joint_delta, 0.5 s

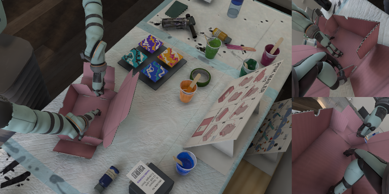R joints 92 39 -127 83 2 16 74, 488 -99 2, 0 0 -100, 20 98 0, 81, tips 13 -25 95, 19 104 94, 5 107 93. L joints 72 40 -76 92 86 -61 -4, 500 51 65, 20 26 -95, -10 97 24, 0, tips 15 -31 90, 16 -44 91, 6 -38 53. Torso joints 246. Base. Camera 818 -623 1089, -11 56 -82, 96 26 5

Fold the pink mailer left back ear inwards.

R497483488482501505507500t500507504i499496502m499496503 L465502484546401515558500t501487491i503513491m500500500 T499
